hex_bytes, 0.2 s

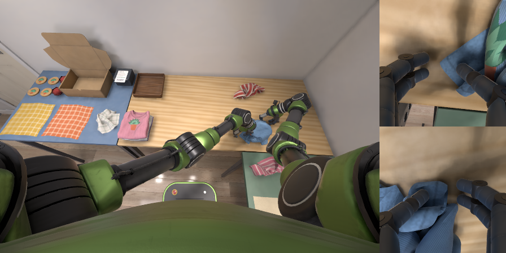R 502 827 458, 0 100 0, 98 0 -18, 36, tips 0 -27 145, 12 26 146, -12 26 147. L 319 829 363, 0 100 0, 100 0 0, 36, tips 0 27 145, 12 -26 146, -12 -26 146. Base. Head 0 63. Camera 852, 0 89 45, 100 0 0

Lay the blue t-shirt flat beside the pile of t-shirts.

8017FF811800800800B638008008008008008008008008008047F881B800800800B7B800800800800800800800800800800800800800800
